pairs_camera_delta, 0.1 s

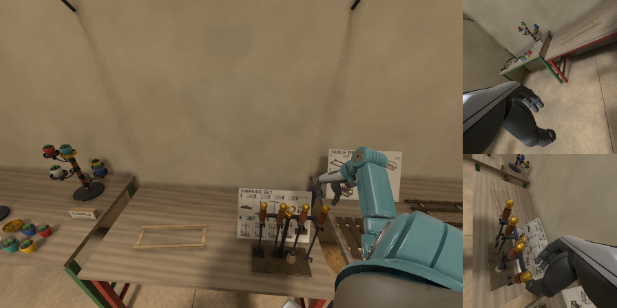R 365 172 722, 11 92 39, -52 -28 81, 35, tips 15 22 125, 21 72 125, 4 72 125. L -371 771 136, 0 84 54, 65 41 -64, 49, tips 15 -15 124, 21 -79 126, 4 -79 125. Base. Head -41 33. Camera 1656, 0 -84 -54

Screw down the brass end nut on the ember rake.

R: position x=+0 y=+0 z=-1 rotation rx=+0.0 ry=-24.7 rz=-15.2 grip=-1 thumb thumb_x=+0 thumb_y=+0 thumb_z=+0 index index_x=+0 index_y=+0 index_z=+0 middle middle_x=+0 middle_y=-1 middle_z=+0 | L: position x=+0 y=+0 z=+0 thumb thumb_x=+0 thumb_y=+1 thumb_z=+0 index index_x=+0 index_y=+0 index_z=+0 middle middle_x=+0 middle_y=+0 middle_z=+0 | base forward=+0 left=+0 turn_left=+0.0 | head pan=+0.1 tilt=+0.0
